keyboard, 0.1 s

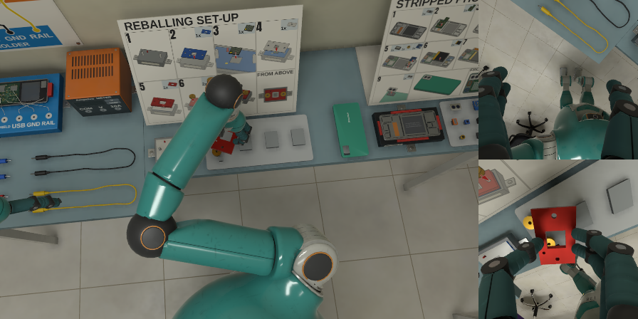R -30 901 333, 0 100 1, 95 0 -31, 37, tips 0 -28 146, 12 25 147, -12 26 146. L -414 712 80, 0 100 0, 81 0 58, 126, tips 0 75 145, 12 -74 147, -12 -74 147. Base. Camera 987, 0 96 28, 100 0 0

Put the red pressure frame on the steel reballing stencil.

R> a19 r1 s3 e10 x15
